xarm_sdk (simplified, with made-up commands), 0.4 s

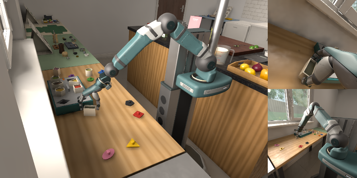R -74 -649 43, 15 -7 -99, -44 -90 0, 66, tips 15 6 124, 24 88 126, 7 86 126. Base. Camera 779 -871 643, -76 43 -48, 47 88 5
arm.set_servo_cartesian([-73.8, -649.2, 43.1, -179.8, -9.6, -26.2])
arm.set_gripper_position(580)
arm.move_thumb(15.5, 6.5, 124.5)
arm.move_index(23.8, 88.3, 125.7)
arm.move_middle(6.6, 85.7, 125.5)
base.move(0.0, 0.0, 0.0)

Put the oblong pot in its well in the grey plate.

arm.set_servo_cartesian([-74.3, -649.3, 41.5, -179.9, -9.7, -26.2])
arm.set_gripper_position(534)
arm.move_thumb(15.5, 7.1, 124.5)
arm.move_index(23.8, 82.1, 125.7)
arm.move_middle(6.6, 83.5, 124.6)
